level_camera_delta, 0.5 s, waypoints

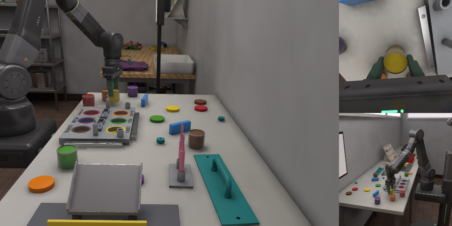R -239 346 1244, 0 100 0, -21 0 -98, 51. Base. Camera 1268, 1 33 94, 100 -4 0

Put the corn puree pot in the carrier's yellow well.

R512411440500500500498
